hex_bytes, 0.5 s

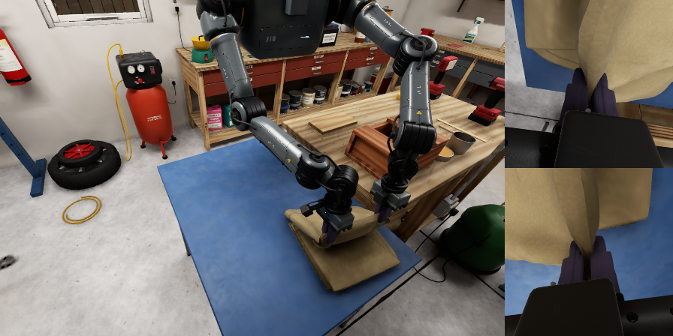R 252 611 387, 6 99 -13, 39 -14 -91, 10. L 444 611 468, 6 99 -13, -39 14 91, 9. Base. Camera 747, 3 66 75, 100 -4 0

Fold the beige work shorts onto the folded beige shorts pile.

800800800800800800F07800800800800800800F38800800800
